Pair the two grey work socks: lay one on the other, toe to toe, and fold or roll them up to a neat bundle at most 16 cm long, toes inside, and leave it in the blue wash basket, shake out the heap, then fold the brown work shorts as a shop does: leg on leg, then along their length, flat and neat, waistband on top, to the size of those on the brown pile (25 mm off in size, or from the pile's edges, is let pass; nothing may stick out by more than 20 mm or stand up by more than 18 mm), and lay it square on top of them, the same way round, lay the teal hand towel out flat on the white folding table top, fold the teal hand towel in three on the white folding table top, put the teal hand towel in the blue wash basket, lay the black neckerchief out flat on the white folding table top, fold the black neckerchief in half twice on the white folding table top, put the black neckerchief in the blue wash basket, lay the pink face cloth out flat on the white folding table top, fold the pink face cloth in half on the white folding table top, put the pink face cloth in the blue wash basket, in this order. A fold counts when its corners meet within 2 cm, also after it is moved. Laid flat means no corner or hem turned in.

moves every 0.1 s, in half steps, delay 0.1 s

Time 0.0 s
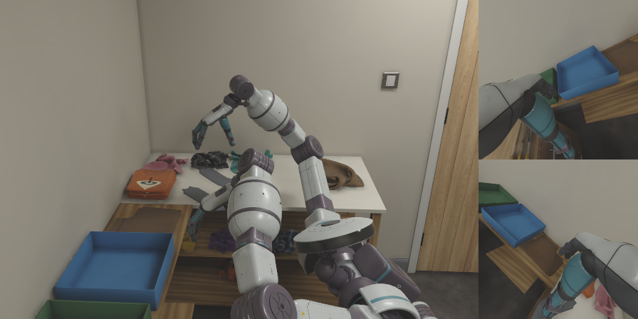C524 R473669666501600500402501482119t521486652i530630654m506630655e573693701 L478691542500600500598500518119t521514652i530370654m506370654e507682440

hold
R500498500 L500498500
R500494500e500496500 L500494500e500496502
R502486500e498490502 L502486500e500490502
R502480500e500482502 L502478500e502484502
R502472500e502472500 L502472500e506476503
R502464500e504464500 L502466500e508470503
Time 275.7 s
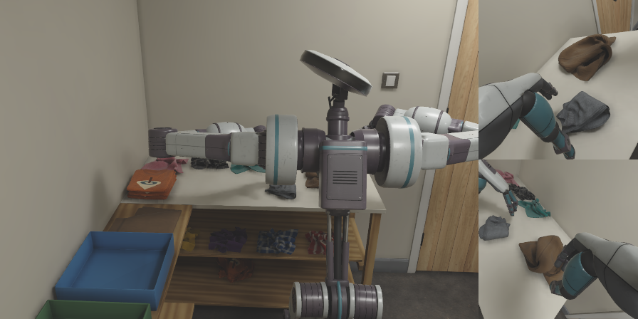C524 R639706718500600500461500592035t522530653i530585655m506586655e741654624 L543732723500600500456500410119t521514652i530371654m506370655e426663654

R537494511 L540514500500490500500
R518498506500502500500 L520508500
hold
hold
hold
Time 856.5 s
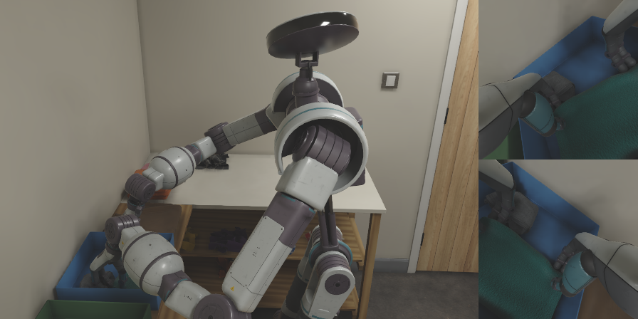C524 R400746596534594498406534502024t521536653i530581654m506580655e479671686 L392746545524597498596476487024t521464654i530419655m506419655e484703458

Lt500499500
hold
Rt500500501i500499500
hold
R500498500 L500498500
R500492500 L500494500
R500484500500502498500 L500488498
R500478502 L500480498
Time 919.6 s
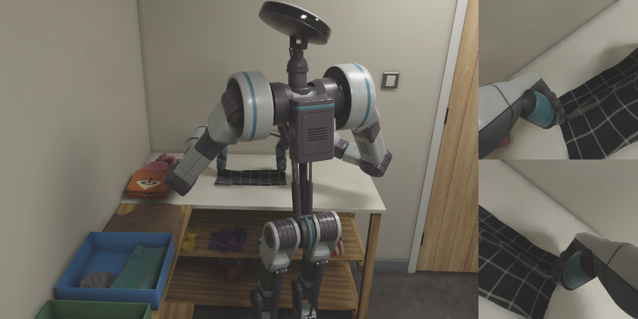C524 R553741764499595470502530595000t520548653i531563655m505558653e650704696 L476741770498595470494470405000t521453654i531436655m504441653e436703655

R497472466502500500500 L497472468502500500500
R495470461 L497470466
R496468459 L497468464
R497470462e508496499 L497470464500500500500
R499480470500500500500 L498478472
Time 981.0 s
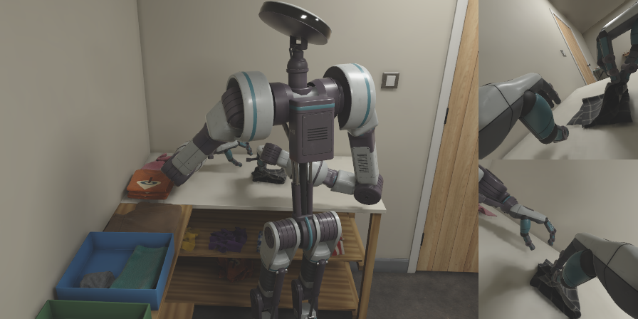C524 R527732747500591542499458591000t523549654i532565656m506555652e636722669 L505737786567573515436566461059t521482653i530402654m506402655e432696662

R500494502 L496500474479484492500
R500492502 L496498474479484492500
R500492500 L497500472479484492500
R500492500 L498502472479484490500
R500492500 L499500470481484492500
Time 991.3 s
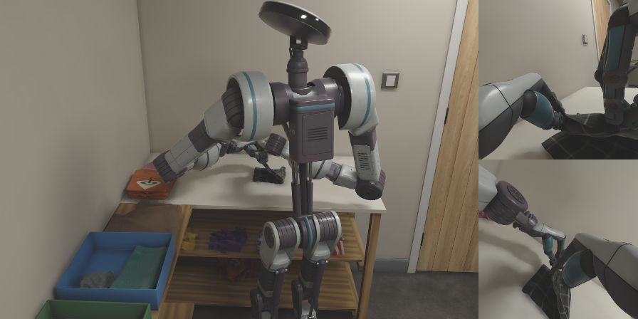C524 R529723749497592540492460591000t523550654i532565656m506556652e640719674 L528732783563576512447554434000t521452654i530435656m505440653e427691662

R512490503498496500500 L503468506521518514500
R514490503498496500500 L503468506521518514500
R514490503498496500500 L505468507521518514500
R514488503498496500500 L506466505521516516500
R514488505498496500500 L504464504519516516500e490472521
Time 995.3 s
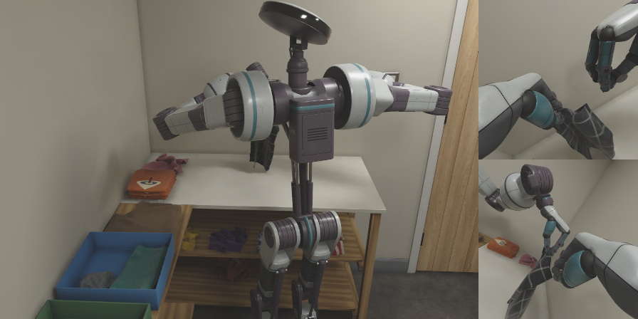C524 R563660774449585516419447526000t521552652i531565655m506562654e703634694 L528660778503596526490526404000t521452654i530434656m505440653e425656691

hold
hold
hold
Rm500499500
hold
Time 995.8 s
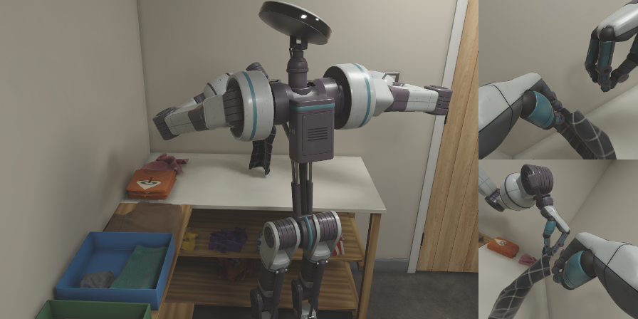C524 R563660774449585516419447526000t520551652i531565655m506564654e703634694 L528660778503596526490526404000t521452654i530434656m505440653e425656691

hold
Rt501502500
hold
hold
Rt501501499
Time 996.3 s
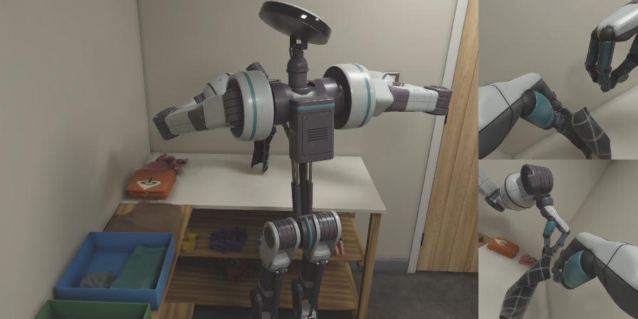C524 R563660774449585516419447526000t520551653i531565655m506563654e703634694 L528660778503596526490526404000t521452654i530434656m505440653e425656691

hold
hold
hold
Rt501502500
hold
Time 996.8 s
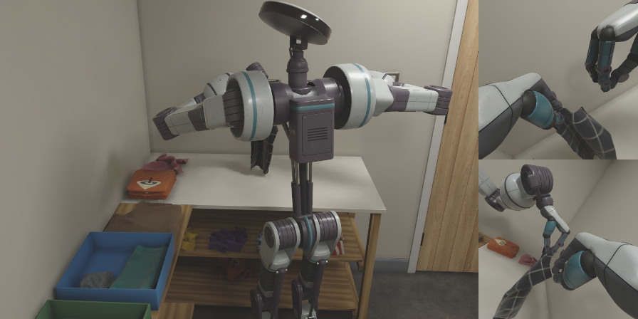C524 R563660774449585516419447526000t520551652i531565655m506563654e703634694 L528660778503596526490526404000t521452654i530434656m505440653e425656691

hold
hold
Ri499498499
hold
hold
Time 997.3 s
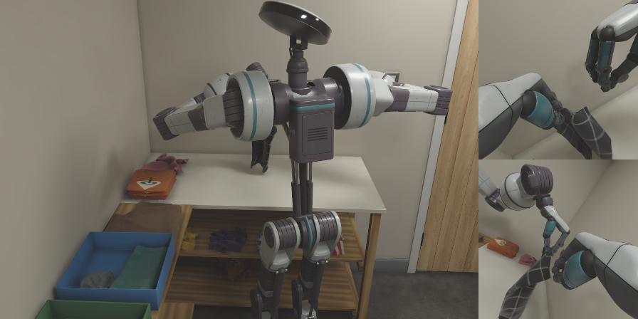C524 R563660774449585516419447526000t520551652i530565655m506563654e703634694 L528660778503596526490526404000t521452654i530434656m505440653e425656691

hold
hold
hold
hold
hold
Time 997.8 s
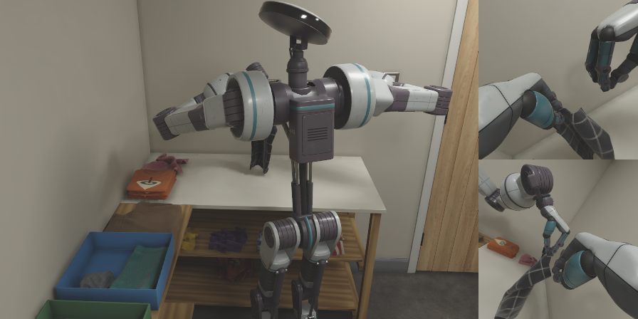C524 R563660774449585516419447526000t520551652i530565655m506563654e703634694 L528660778503596526490526404000t521452654i530434656m505440653e425656691

hold
hold
hold
hold
hold
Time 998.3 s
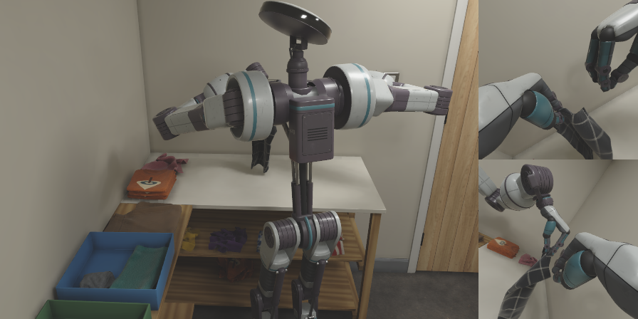C524 R563660774449585516419447526000t520551652i530565655m506563654e703634694 L528660778503596526490526404000t521452654i530434656m505440653e425656691

hold
hold
hold
hold
hold
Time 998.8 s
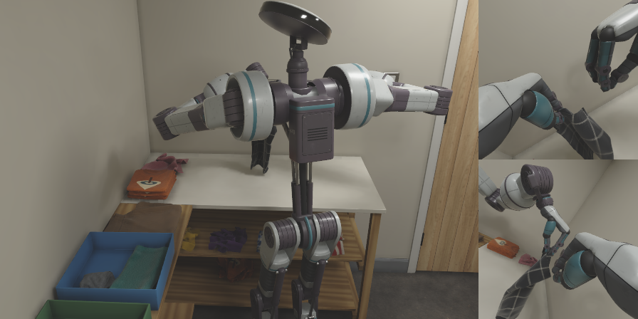C524 R563660774449585516419447526000t520551652i530565655m506563654e703634694 L528660778503596526490526404000t521452654i530434656m505440653e425656691

hold
Ri500498500
hold
hold
hold
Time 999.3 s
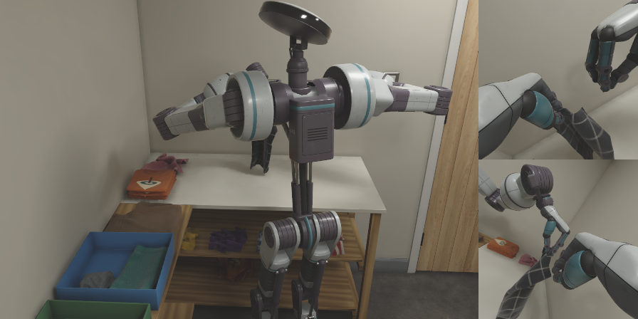C524 R563660774449585516419447526000t520551652i531565655m506563654e703634694 L528660778503596526490526404000t521452654i530434656m505440653e425656691

hold
hold
hold
hold
hold
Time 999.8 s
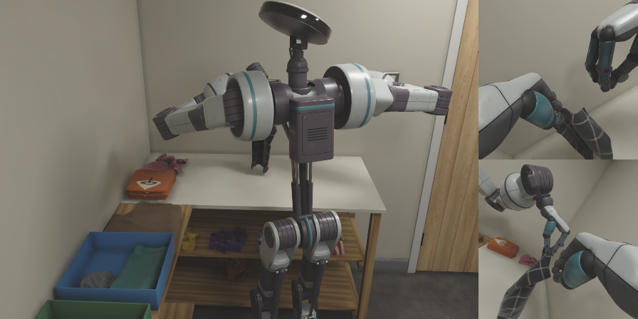C524 R563660774449585516419447526000t520551652i531565655m506563654e703634694 L528660778503596526490526404000t521452654i530434656m505440653e425656691

hold
hold
hold
hold
hold
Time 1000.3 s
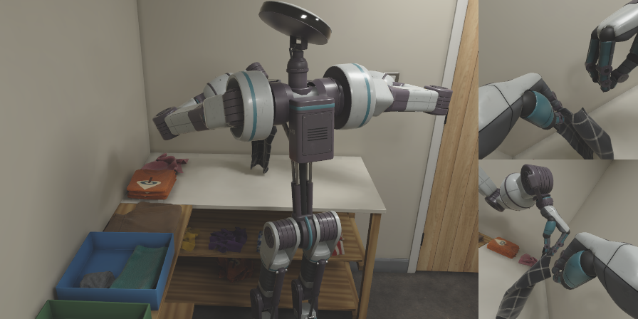C524 R563660774449585516419447526000t520551652i531565655m506563654e703634694 L528660778503596526490526404000t521452654i530434656m505440653e425656691

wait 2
R500502502496500500500 L500500500500502500500
R498502504492502501500t501496500i500503500m500505500 L500500500500508500500
R496504504488506505500t500485501i501515501m500518502 L498500502500514500500
R493506505483508507500t500478501i500519501m500521501 L498500504498518500500
R493508505479508508500t500480500i499519499m500514499 L500500504500522498500
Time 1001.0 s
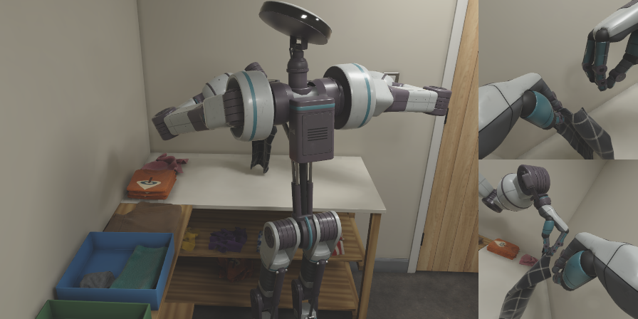C524 R563661774448584512421447532011t521542653i531574656m505574655e702635695 L528660778504596526484526405000t521452654i530434656m505440653e423655689

R493508505475510508500i499511499m500510499 L500500504500524498500
R493510505473510510500t501496500 L500502504500526498500
R493508507473510510500 L500500504500526500500
R493510507475510510500 L499500506500526500500
R493508507475512508500 L497500506500526500500
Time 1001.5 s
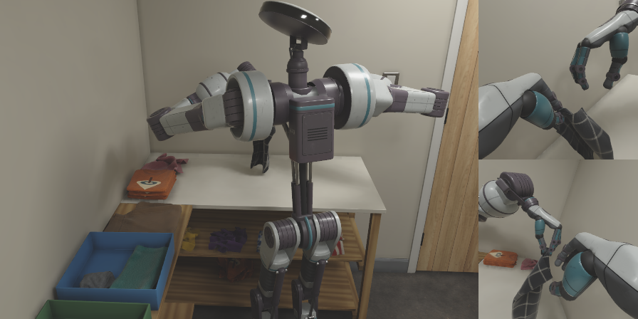C524 R561663775442581498429450550041t521527653i530588655m505588655e701637697 L528660779510597524463526411000t521452654i530434656m505440653e419654686

R493510505473512508500 L497500506500526498500
R493510505473510510500 L500500504500526498500
R493508507475510510500 L500500504500526498500
R493508507475510510500 L499500506500526500500e488484497
R493510505475510508500 L499500506498526500500
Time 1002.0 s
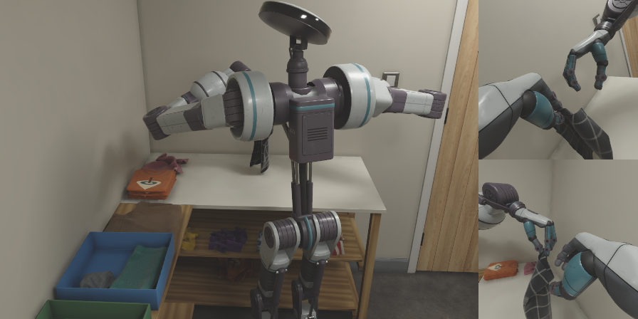C524 R559664776435574485438459567040t521527653i530588655m505588655e699639698 L528660780516596522444527422000t521452654i530434656m505440653e416651684

R493512505475512508500 L499500506498526500500
R493510507475512510500 L500500504500526498500
R493508505473510510500 L500500504500526498500
R493510505473510510500 L500500504500526500500
R493510505475510508500 L499500506500526500500
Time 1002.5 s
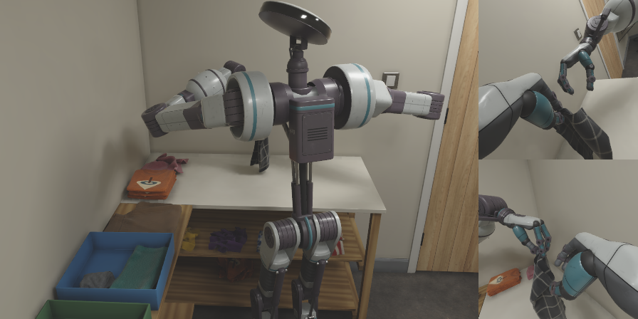C524 R556667777427564475448472581040t521527653i530588655m505588655e698641699 L528660781520596517427527437000t521452654i530434656m505440653e415650685

R493510505475510508500 L499500506500526500500
R493510505475512510500 L499502506498526500500
R493510505473512510500 L499500506498526500500
R494512503473510508500 L499502506500526500500
R494508503477508508500 L500502504500522500500
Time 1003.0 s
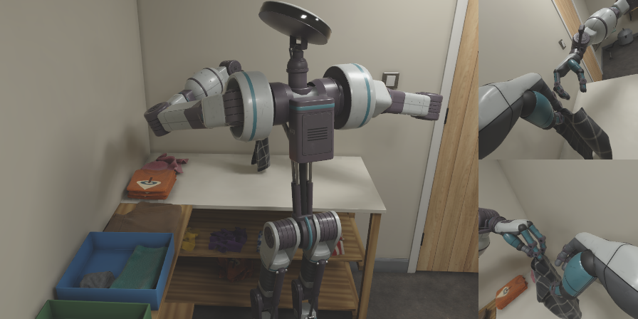C524 R554669779420551469458489590040t521527653i530588655m505588655e697642700 L528660782523596512415526455000t521452654i530434656m505440653e419650688

R494508503481508506500 L500500504500520500500
R496508502486508505500 L500498504498516500500
R498504502490506503500 L500500502498510500500
R500502500494502501500 L500500502500504500500
L500500500500502500500
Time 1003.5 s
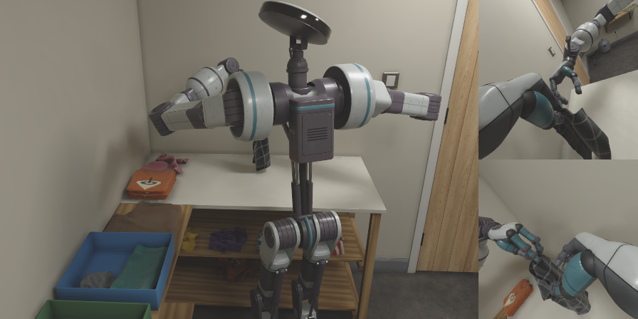C524 R553670779416543467464500593040t521527653i530588655m505588655e697643701 L528660783525596508409526467000t521452654i530434656m505440653e421650691

L500500500
hold
hold
hold
hold
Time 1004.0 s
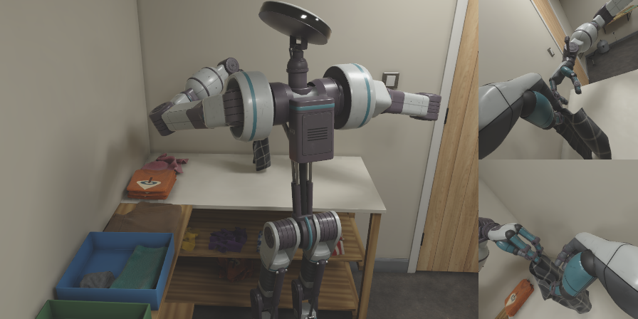C524 R553670779416543467464500593040t521527653i530588655m505588655e697643701 L528660783525596508409527468000t521452654i530434656m505440653e422650691

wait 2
R494502501t500498500i500502500m500503500
R490506501t500497500i500503500
R482512500
R478514500
R472516498
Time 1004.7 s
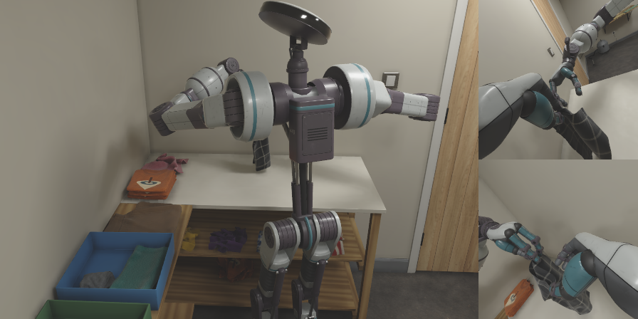C524 R551672779416543467464500593046t521525653i530591655m505591655e695645703 L528660783525596508409526468000t521452654i530434656m505440653e422650691

R470516497
R468518495
R468518493
R469516489
R469516487
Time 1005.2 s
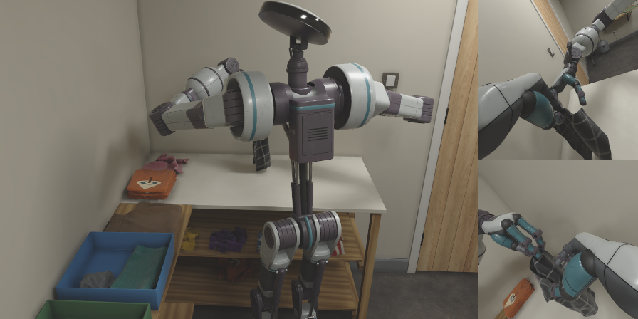C524 R543676778416543467464500593046t521525653i530591655m505591655e691648706 L528660783525596508409526468000t521452654i530434656m505440653e422650691

R473514488
R475512488e491502511
R483510490e493498509
R487506493e495500506
Re498500502
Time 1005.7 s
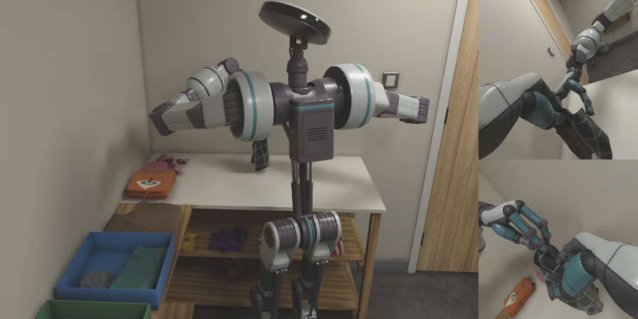C524 R537679775416543467464500593046t521525653i530591655m505591655e688649709 L528660783525596508409526468000t521452654i530434656m505440653e422650691

hold
hold
hold
hold
hold
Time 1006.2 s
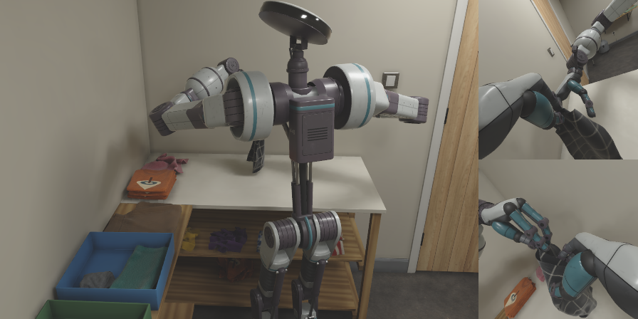C524 R536680775416543467464500593046t521525653i530591655m505591655e688649709 L528660783525596508409526468000t521452654i530434656m505440653e422650691

hold
hold
hold
hold
hold
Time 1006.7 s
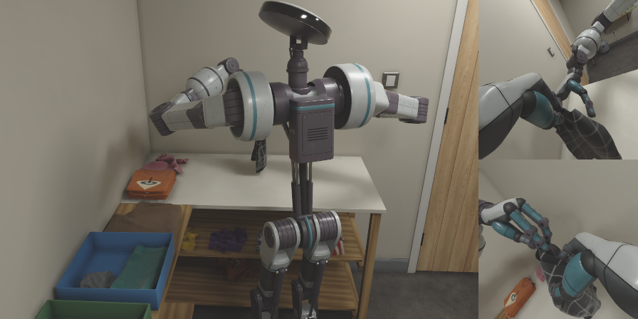C524 R536679775416543467464500593046t521525653i530591655m505591655e688649709 L528660783525596508409526468000t521452654i530434656m505440653e422650691

hold
hold
hold
hold
hold
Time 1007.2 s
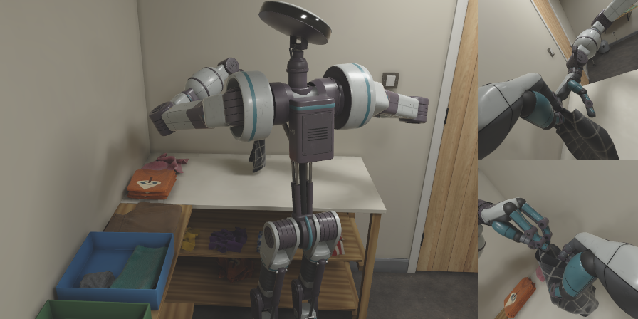C524 R536679775416543467464500593046t521525653i530591655m505591655e688649709 L528660783525596508409526468000t521452654i530434656m505440653e422650691

hold
hold
hold
hold
hold
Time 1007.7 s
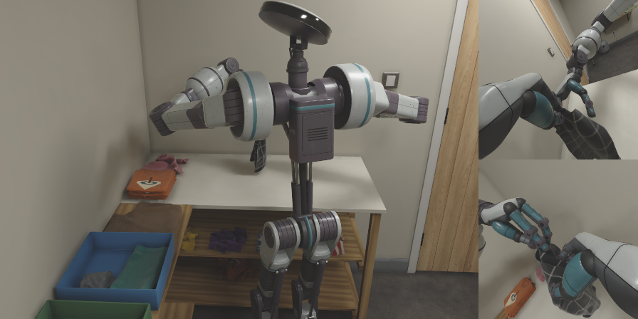C524 R536679775416543467464500593046t521525653i530591655m505591655e688649709 L528660783525596508409526468000t521452654i530434656m505440653e422650691

hold
hold
hold
Rt500505500i500496500m500496500
Rt500506500i500494500m500495500
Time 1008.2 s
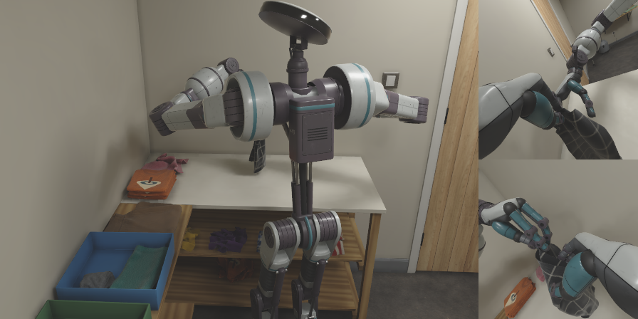C524 R536679775416543467464500593046t521525653i530591655m505591655e688649709 L528660783525596508409526468000t521452654i530434656m505440653e422650691

Rt500506500i500494500m500495500
Rt500505500i500494500m500495500
Rt500504500i500494500m500495500
Rt500504500i500494500m500495500
Rt500504500i500494500m500495500
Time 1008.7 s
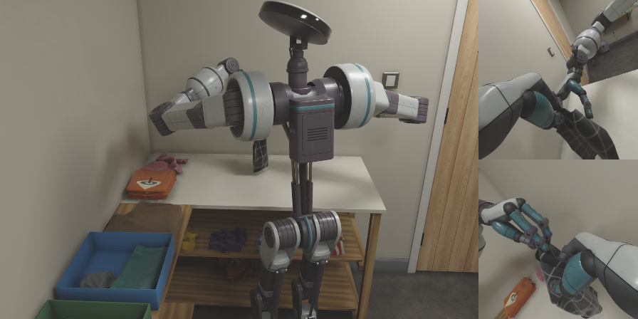C524 R536679775416543467464500593028t521533653i530581655m505583655e688649709 L528660783525596508409526468000t521452654i530434656m505440653e422650691

Rt500504500i500494500m500495500
Rt500504500i500494500m500495500
Rt500505500i500493500m500494500
Rt500505500i500493500m500494500
Rt500505500i500493500m500494500
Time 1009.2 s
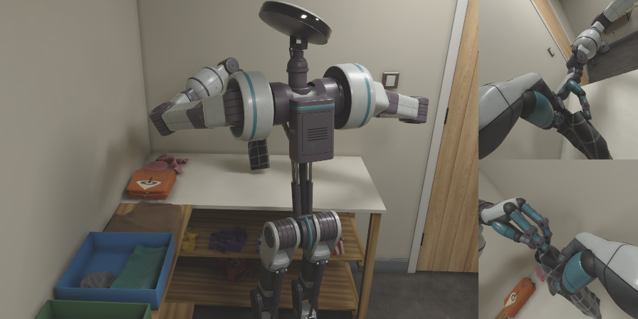C524 R536679775416543467464500593013t522540653i530572655m505574655e688649709 L528660783525596508409526468000t521452654i530434656m505440653e422650691

Rt500505500i500493500m500494500
Rt500505500i500493499m500494500
Rt500505500i500493499m500494500
Rt500505500m500494500
Rt500507500m500494500
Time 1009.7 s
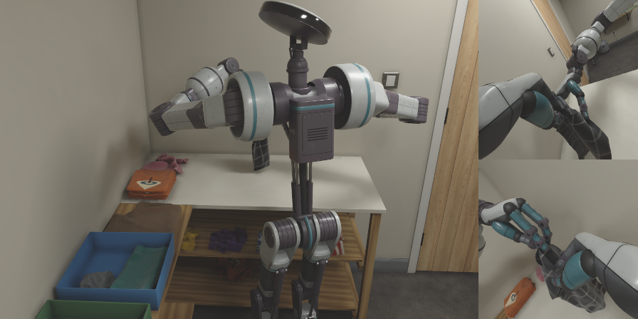C524 R536679775416543467464500593000t522545654i530564655m505565655e688649709 L528660783525596508409526468000t521452654i530434656m505440653e422650691

Rt500508498i499493498m501497499
Rt502522492i498486494m501493496
Rt504534486i498478490m501489494
Rt505537484i498475489m501488494
hold
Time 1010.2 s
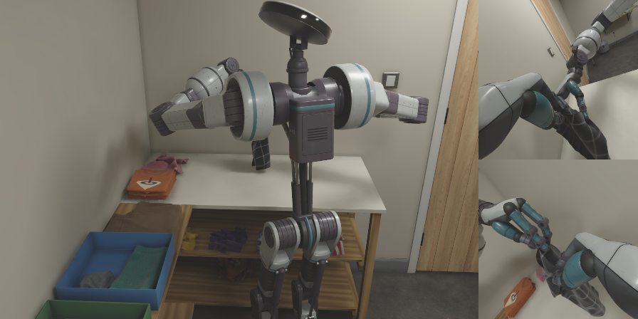C524 R536679775416543467464500593000t521547654i530564655m505560654e688649709 L528660783525596508409526468000t521452654i530434656m505440653e422650691

hold
Ri497476489
hold
hold
hold
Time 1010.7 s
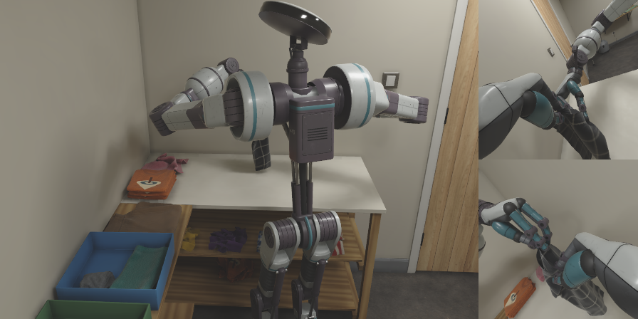C524 R536679775416543467464500593000t520547654i530563655m506560654e688649709 L528660783525596508409526468000t521452654i530434656m505440653e422650691

hold
hold
hold
hold
hold
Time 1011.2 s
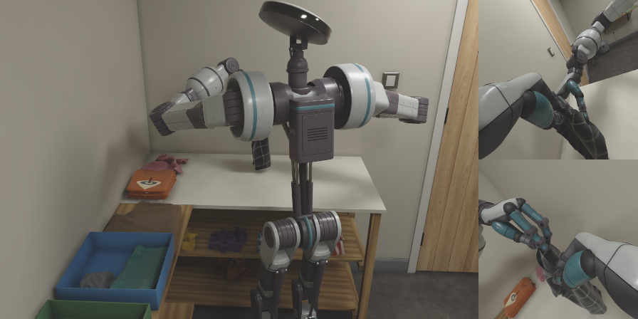C524 R536679775416543467464500593000t520547654i530563655m506560654e688649709 L528660783525596508409526468000t521452654i530434656m505440653e422650691

hold
hold
hold
hold
hold
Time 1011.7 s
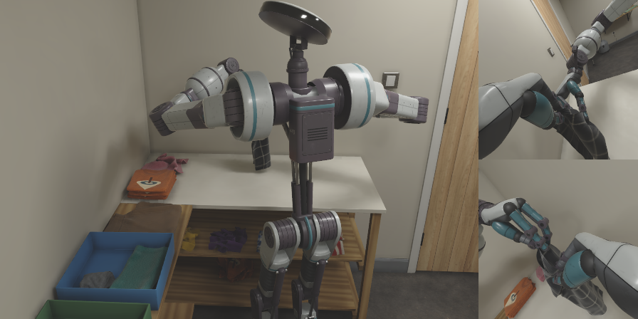C524 R536679775416543467464500593000t520547654i530563655m506560654e688649709 L528660783525596508409526468000t521452654i530434656m505440653e422650691

hold
hold
hold
hold
hold
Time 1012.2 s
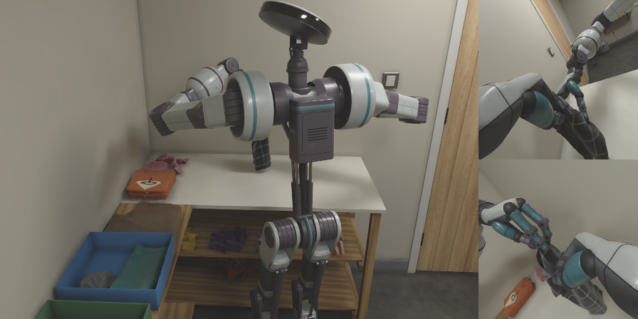C524 R536679775416543467464500593000t520547654i530563655m506560654e688649709 L528660783525596508409526468000t521452654i530434656m505440653e422650691

hold
hold
hold
R502498500502502500500 L500500500500496500500
R506496501502504496500 L500500500498492500500
R510490501503506492500 L500500498498486498500
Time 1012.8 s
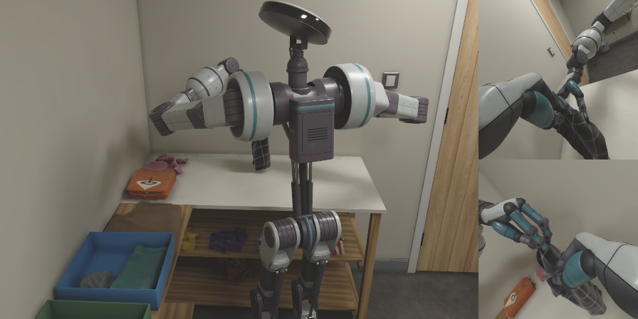C524 R536679775416543468465500594000t520547654i530563655m506560654e689648709 L528660783525596508410526466000t521452654i530434656m505440653e421650690

R512486501505508490500 L500500500498482498500
R514484501505510486500e512472497 L500500498496476498500
R518484502505510484500e512476495 L502500498496474498500e483492488
R520480506507512485500e513482493 L500500500496472498500
R518482504507512485500 L500502500494472497500
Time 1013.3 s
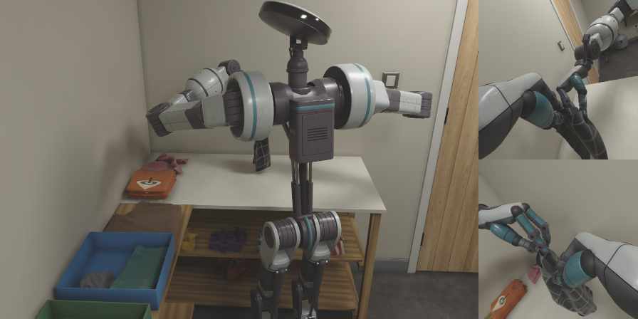C524 R540676776419553477472499596000t520547654i530563655m506560654e692642708 L528660783525596510418527449000t521452654i530434656m505440653e418649687

R518480504507512485500 L502500500494472495500
R518480504507512485500 L502496500496472496500
R518484504507512485500 L500500498496472498500
R516484503505512484500 L500502500496472498500
R516482503505510484500 L500502500496472498500
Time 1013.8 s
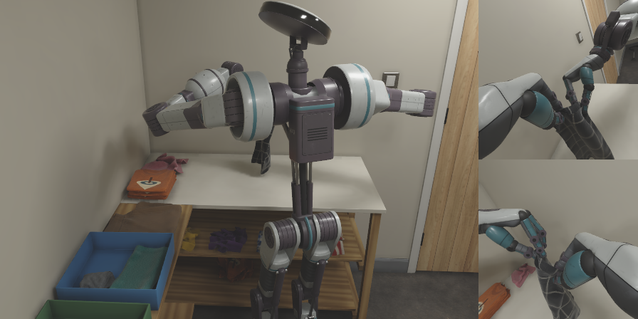C524 R545672778425565490483496598000t520547654i530563655m506560654e694640706 L528660783525596512435526429000t521452654i530434656m505440653e416649686

R518482504507512485500 L500502500494474497500e498496498
R518482504507512487500 L500502500494474497500
R516482501507512485500 L502498500496472498500
R516484501505512484500 L502502498496472500500
R516482503505512484500 L500500500496472498500
